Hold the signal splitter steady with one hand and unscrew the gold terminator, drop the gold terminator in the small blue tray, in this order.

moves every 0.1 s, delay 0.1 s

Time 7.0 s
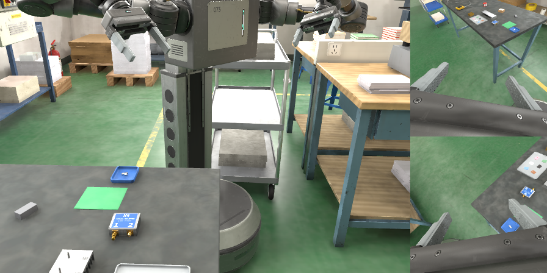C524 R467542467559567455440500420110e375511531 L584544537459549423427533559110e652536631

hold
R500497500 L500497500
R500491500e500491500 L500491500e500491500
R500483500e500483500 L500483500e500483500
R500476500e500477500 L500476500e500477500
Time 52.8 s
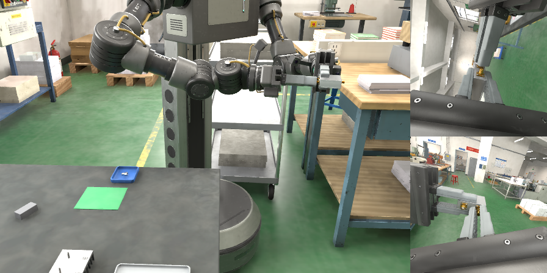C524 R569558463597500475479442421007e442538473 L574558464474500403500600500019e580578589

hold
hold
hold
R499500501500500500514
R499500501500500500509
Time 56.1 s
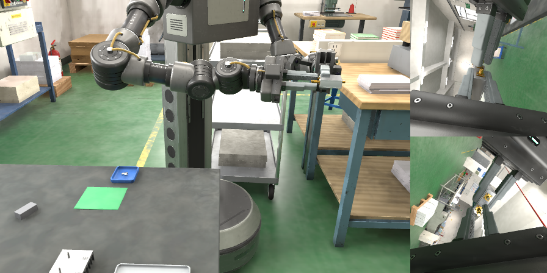C524 R569558463597500474514418555016e439553481 L574558464474500403500600500019e580578589

R500499500542500489500
R500500501522500494500
hold
hold
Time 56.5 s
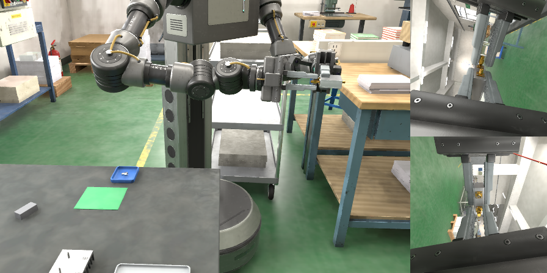C524 R569558463597500475505402520016e439554482 L574558464474500403500600500019e580578589

R500499500499500500484
hold
hold
hold
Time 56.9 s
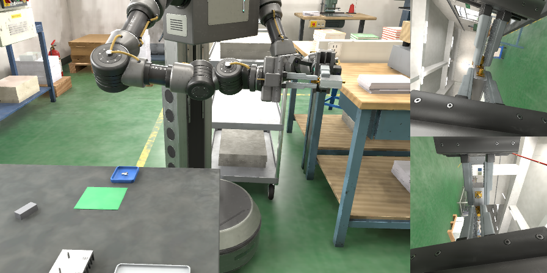C524 R569558463597499475505402520008e439554482 L574558464474500403500600500019e580578589

hold
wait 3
R500500500479500506500
R500500500457501512500
R500500500447501515500e501492495
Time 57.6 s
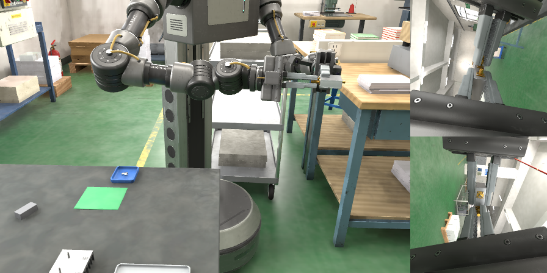C524 R569558463597499474512413547007e439553481 L574558464474500403500600500019e580578589

R500500500446500515500
R500500500446500515500
R500500500446500515500
R500500501446500515500e501492496
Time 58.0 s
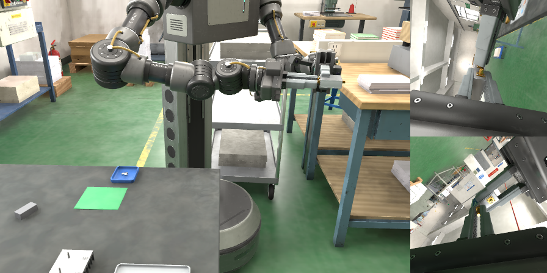C524 R569558463597500474525475594007e439550479 L574558464474500403500600500019e580578589

R500500501446500515500
R500500501446501515500
R500500500445500515500
R500500500446500515500e501493496
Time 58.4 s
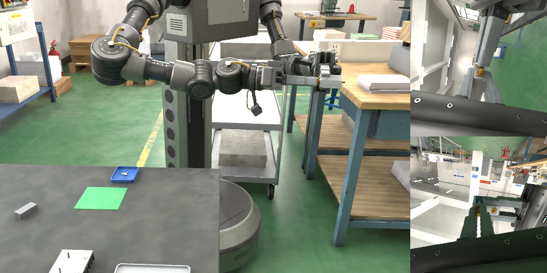C524 R569558463597500474522553582007e440547478 L574558464474500403500600500019e580578589

R499500500446500514500
R499499501446500514500
R500500501446500515500
R500500501446501515500e502492496
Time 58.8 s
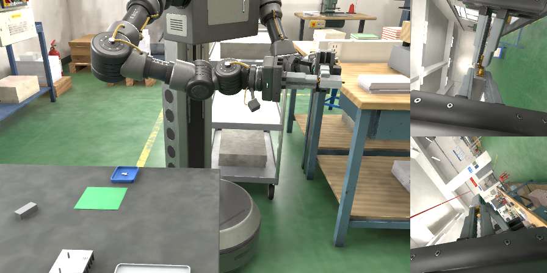C524 R569558463597500474506598520007e440545477 L574558464474500403500600500019e580578589

R499500501446500515500
R499500501446500515500
R499500501446500515500
R499500501446500515500
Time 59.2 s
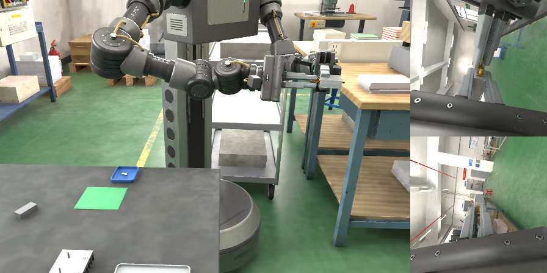C524 R569558463597500474486583446007e441542475 L574558464474500403500600500019e580578589

R499500501446500515500e502492496
R499500501445500515500
R499500501445500515500
R499500501446500515500
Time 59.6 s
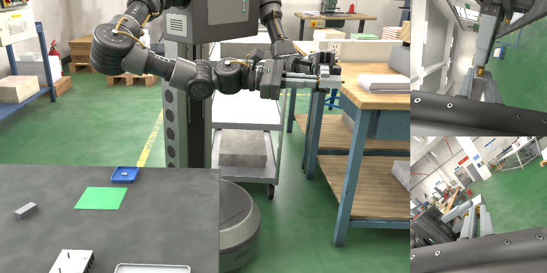C524 R569558463597500474475517405007e442540474 L574558464474500403500600500019e580578589

R498500501446500515500
R498500500446500515500
R500499500449500514500e503493497
R500500500467500509500
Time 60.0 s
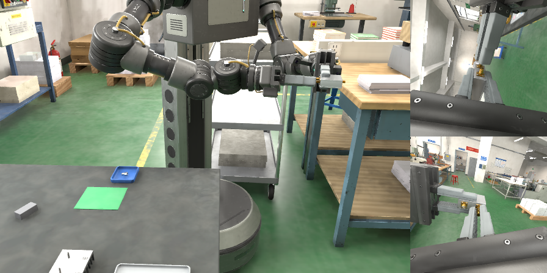C524 R568558464597500474479443421007e442538473 L574558464474500403500600500019e580578589

R500500500487500503500
R500500500
hold
hold
hold
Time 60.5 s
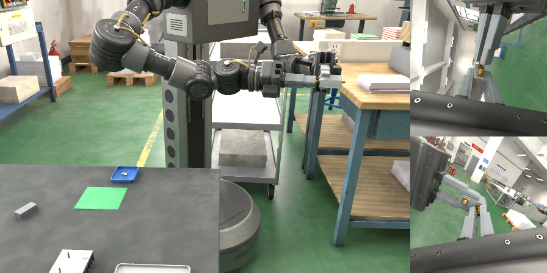C524 R568558463597500474481433428007e442537473 L574558464474500403500600500019e580578589

R499500501
R496500502
R491500503502500500500
R487500503504500499500
R482503502506502497500
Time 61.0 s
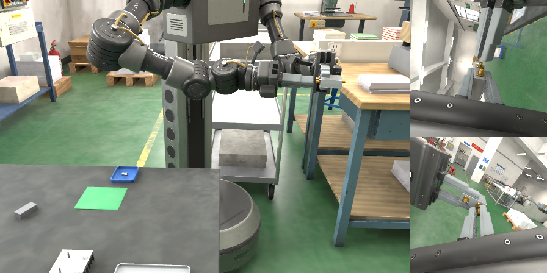C524 R565558464597500474480435426007e439537474 L574558464474500403500600500019e580578589

R479509499507504495500
R479518495508507492500
R480524490507509490500
R481531486506512489500
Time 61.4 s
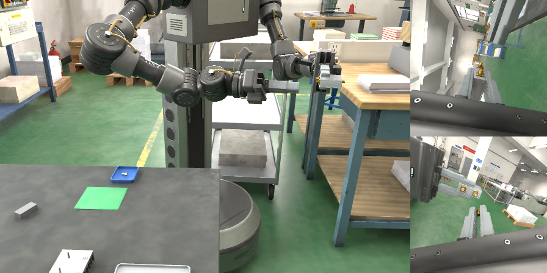C524 R556565462594494466468446422007e435544478 L574558464474500403500600500019e580578589

R481534483505514488500
R479536484506515488500e513539518
R477535485507515488500
R474532487508515488500
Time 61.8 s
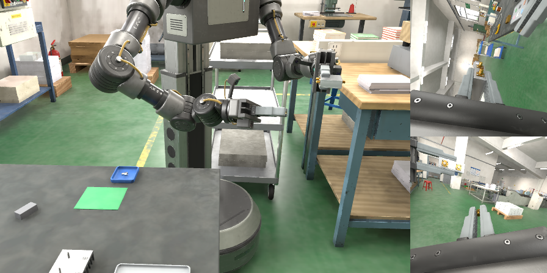C524 R548579455583483448445460426007e439558485 L574558464474500403500600500019e580578589

R471530489509514489500
R468527491511514490500
R465524492512513491500e491524524
R463521493513513492500e483521526
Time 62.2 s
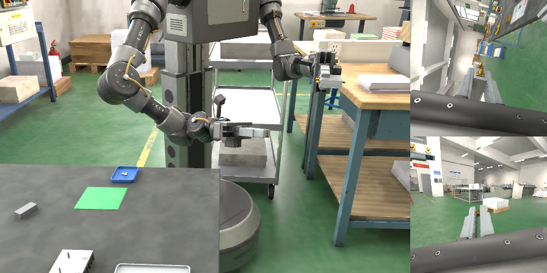C524 R535590451569481430428480434007e438569494 L574558464474500403500600500019e580578589

R461519495514512493500e477516526
R459515497515511494500e473510524
R458513499516511495500e470504522
R457510500516511497500e468499521
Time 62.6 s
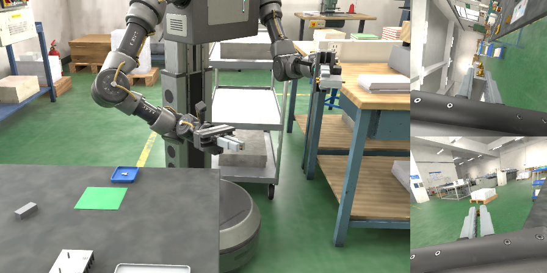C524 R518597449555492417417500444007e427574503 L574558464474500403500600500019e580578589

R456508501516510498500e468493515
R455507503517510500500e468487510
R454505504517510501500e468483509
R454504505517510502500e469479505
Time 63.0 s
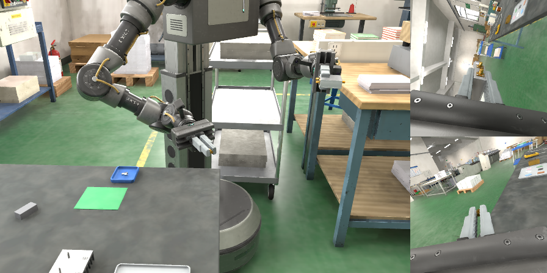C524 R499600450543513411410512458007e413569509 L574558464474500403500600500019e580578589

R454504506516510503500e471475501
R454505507516510504500e472475503
R453504508516510505500e473471501
R453504510515510506500
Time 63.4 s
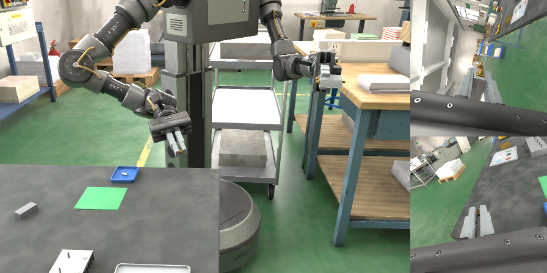C524 R480602453529536412404515475007e401558509 L574558464474500403500600500019e580578589

R453504511515510507500
R453504512515511508500e482468497
R454503513514511508500
R459503514512510508500e489475500
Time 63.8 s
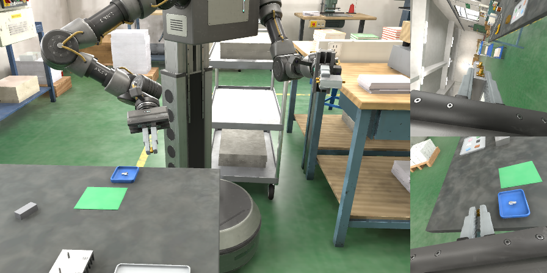C524 R460604458512556418401508491007e393543507 L574558464474500403500600500019e580578589

R466502512509509507500e492480498
R475502509507507506500e495487499
R484501506505505504500e498491497
R492501503e500496498
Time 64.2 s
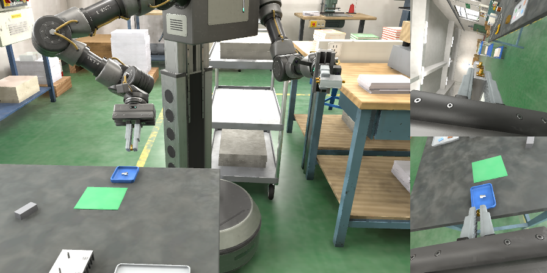C524 R449604462499565424400501502007e391537506 L574558464474500403500600500019e580578589

R497500501
hold
hold
R500500500
hold
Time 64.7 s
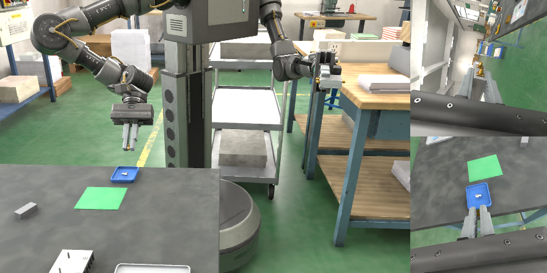C524 R449604462498566425400500503007e391536506 L574558464474500403500600500019e580578589

hold
R501502496
R501505491
R501510485
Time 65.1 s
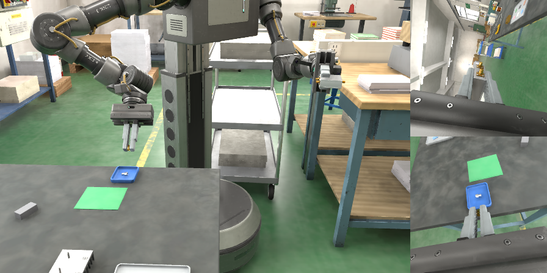C524 R449605461498565424400500503007e392533503 L574558464474500403500600500019e580578589

R500514483
R499515483
R498514487
R499511492
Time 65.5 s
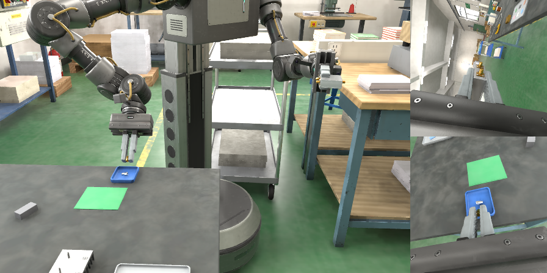C524 R449611454498565424400500503007e394527499 L574558464474500403500600500019e580578589

R500506496500500500515
R501503499500500500508
hold
hold
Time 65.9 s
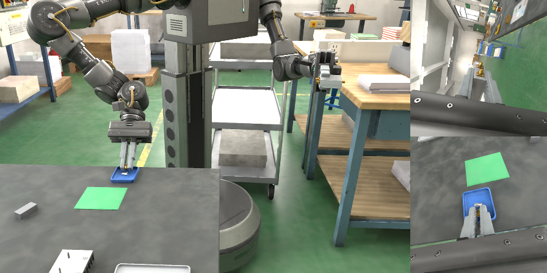C524 R449613452498565424400500503015e394528499 L574558464474500403500600500019e580578589

hold
hold
R500496501 L500500500499500497500
R500491500500500500507 L500500500498500493500
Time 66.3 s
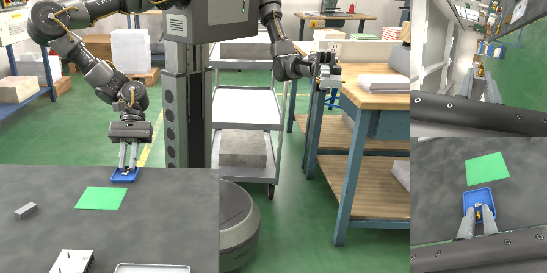C524 R449613452498565424400500503015e394527499 L574558464474500403501600500019e580578589

R504485499500499500500 L500499500496500487500
R510482498499497500516 L500499501495500481500
R520479497498494500500 L500499501493500475500
R530479496497491499507 L500499501492500470500
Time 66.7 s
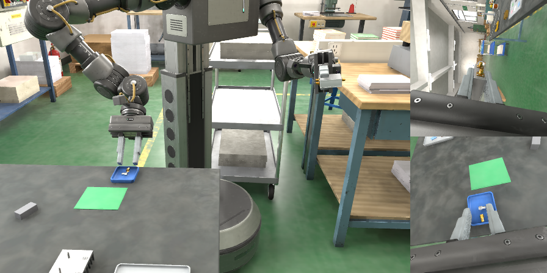C524 R451607451500565424400500500031e395522497 L574558464474500403522597494019e584578590

R541479495496488499500 L500499500491500467500
R549481495495485498506 L500500500490500464500
R553480497495483498500 L500500500489500463500
R553479499496482499505 L500500501490500463500
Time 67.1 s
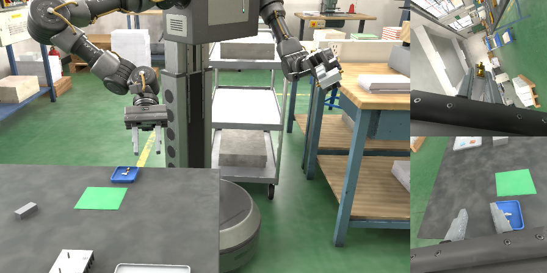C524 R469599449516560422402501482044e396529498 L574558464474500403566574483019e591576591

R553477502497482499500 L500499501490500463500
R553476504498481498506 L500499501490500463500
R552474506499481498500 L501499500490500463500
R551474508499481499505 L500500500490500463500e520487500
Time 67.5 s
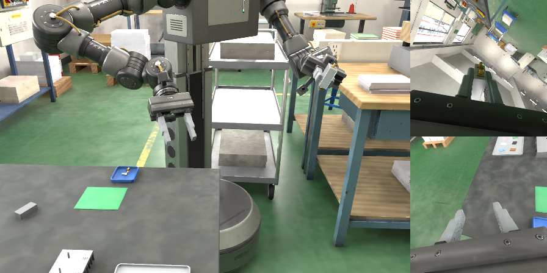C524 R491589450536556426410502457055e399531494 L574558464474500403593526475019e598572592

R550473510499481499500 L501500500490500463500
R549472510500481500505 L500499501490500463500
R548471511500482500500 L500499501490500463500
R547471511501483500505 L500500500490500464500
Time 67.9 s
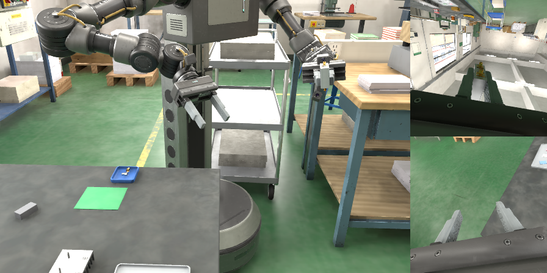C524 R512578454555555437424501435065e407534488 L574558464474500403593471475019e606567592

R547471513501482501500 L500500500489500463500
R546470513501482501506 L500500500489500463500
R545470514500483502500 L501500501490500463500
R544470515501484502506 L501499501490500463500
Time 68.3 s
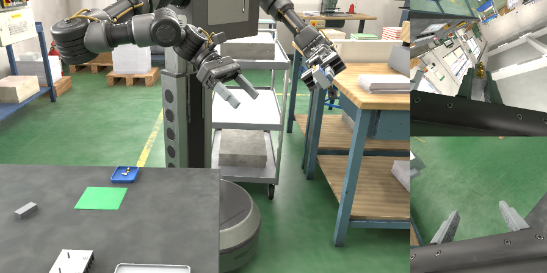C524 R531566459568556453443501418076e424536479 L574558464474500403564425483019e611562591

R544470516501484502500 L500499500490500465500
R542471516501484502500 L500499500491500468500
R537473516501485502500 L500499500493500473500e509486496
R531477514501488502500 L500500501494500478500
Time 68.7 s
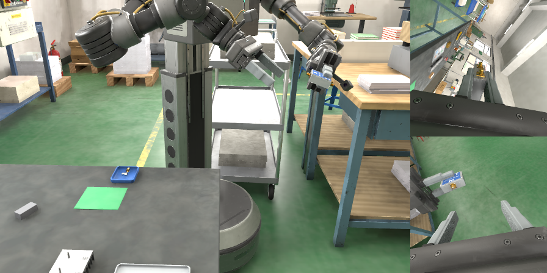C524 R548554466576558470463500407082e443534472 L574558464474500403521402494019e615556590

R522484511500491502500e526487492 L499499501495500484500
R514489508500494501500e515487495 L499499500497500490500
Re505492498 L499499500499500495500
R501498501
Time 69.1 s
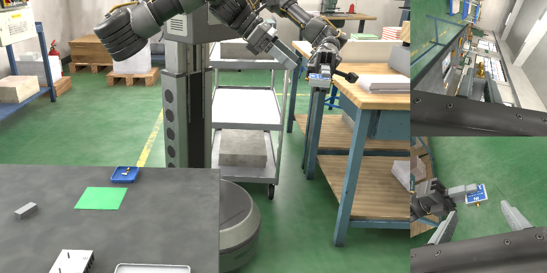C524 R557547470577560479474500403082e450530469 L574558464474500403500400500019e616554589

hold
hold
hold
R503502500500500500495
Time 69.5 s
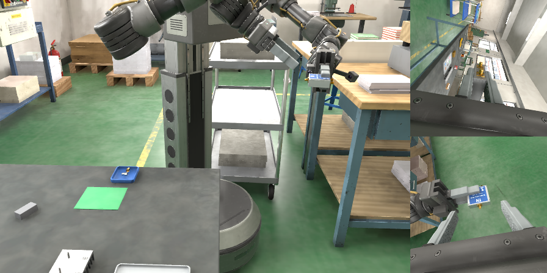C524 R557547470577560479474500403082e450530469 L574558464474500403500400500019e616554589

R506505499500500500491
R512510497
R516512496500500500497
R518514495
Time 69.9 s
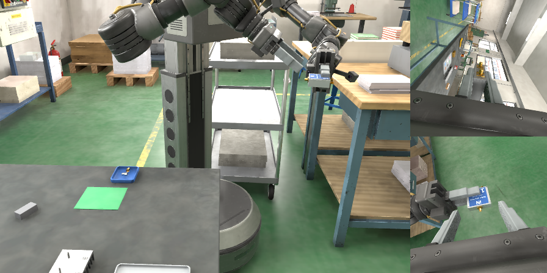C524 R561551469577560480474500403070e453533470 L574558464474500403500400500019e616554589

R518514496
R515513496
R512510497
R509506498
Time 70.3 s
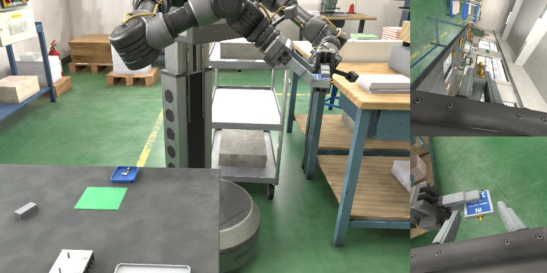C524 R568556467577560480474500403070e458537471 L574558464474500403500400500019e616554589

R506504499
hold
hold
hold
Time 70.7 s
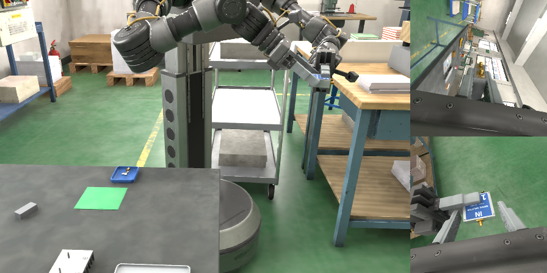C524 R569557467577560479474500403070e460538471 L574558464474500403500400500019e616554589

R500500500500500500473
hold
hold
hold
hold
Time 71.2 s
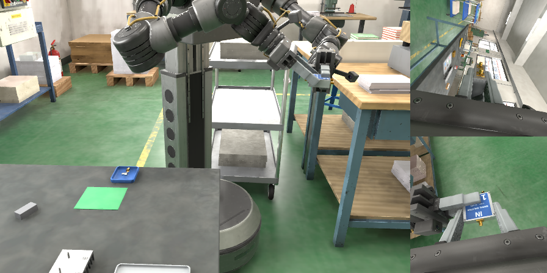C524 R570558467577560480474500403054e460538471 L574558464474500403500400500019e616554589

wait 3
L500499500499500500517
hold
L500500501500500500500
L500500501
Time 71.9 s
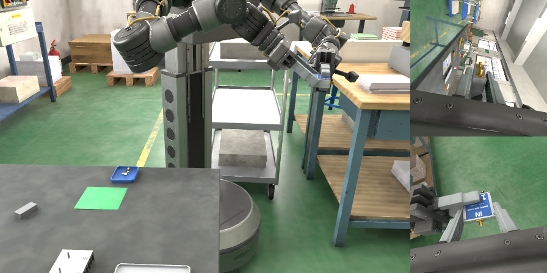C524 R569558467577560479474500403054e460538471 L574558464474500403500400500036e616554589

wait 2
R500499499
R499499498 L500500501
R498499495 L501500502
R497500491 L501500503
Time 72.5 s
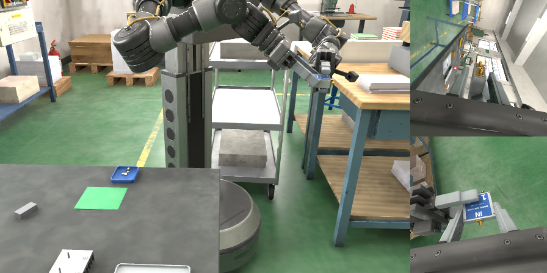C524 R569558466577560480474500403054e459538471 L574558464474500403500400500036e616554590

R493501487500501500500 L501500504
R486504483500504500500 L501500505
R477509479500507500500 L502500506
R468513477500510500500 L502499507
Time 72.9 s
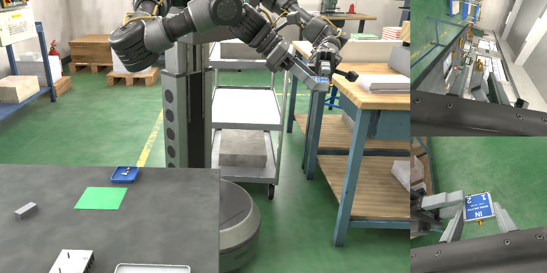C524 R565559460576560477471500404054e453538471 L574558466474500403500400500036e618554591

R461516475500513500500 L501499508
R456519473500516500500 L501499509
R454520472500516500500 L502500509
R452521472499517500500 L503500510
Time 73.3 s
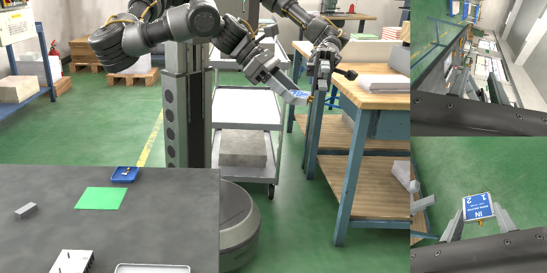C524 R549566449570561463453501412054e437539475 L575558469474500403500400500036e620555594

R452520472499517500500 L503500511
R452521472500517500500 L504500513
R452521473500516500500 L504499513
R451521473500517500500 L503499513
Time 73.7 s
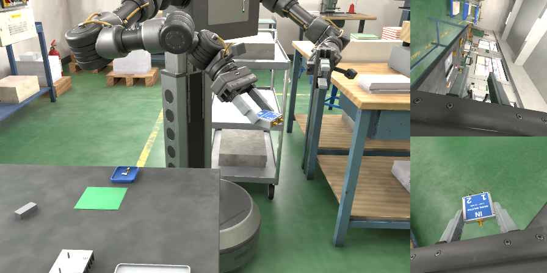C524 R529575437559561447433501426054e423537480 L576558474474500403500400500036e623556598

R451520473499517500500 L503500513
R451521472499517500500 L503500513
R452521473500516500500 L504500513
R452520473500516500500 L504500513
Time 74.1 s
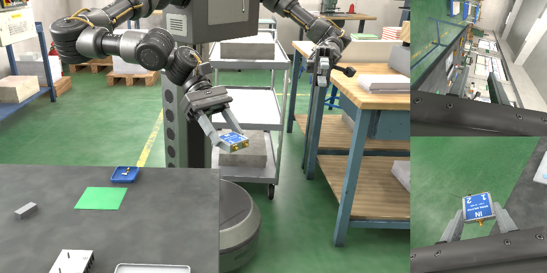C524 R509584425545560434417500444054e413534485 L578558479474500403500400500036e625557603

R451520474499517500500 L504500513
R451521474499517501500 L504500513
R451521474500517501500 L503499513e508498510
R451521474500517500500 L503500512
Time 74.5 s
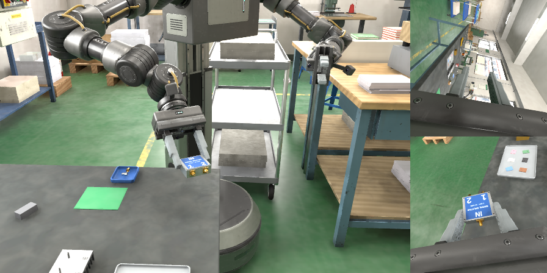C524 R489593414528560425406500465054e408533488 L579558484474500403500400500036e628557608

R451521475500517500500 L503500511
R451521476500516500500 L503500510
R457521478500514501500 L502499509
R465522482499512501500 L502500508
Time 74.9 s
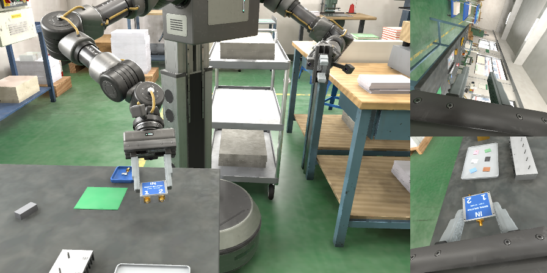C524 R468602403510561421401500487054e408535489 L580558489474500403500400500036e630557611

R476522488500509500500 L502500507
R486521493500506500500 L502500506
R493518497 L502499505
R498514500 L502500505
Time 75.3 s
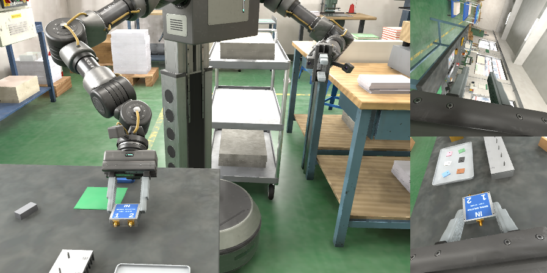C524 R459611398501561421400500499054e410540489 L581558491474500403500400500036e631557613

R500508500 L501500504
R501505501
L500499501
hold
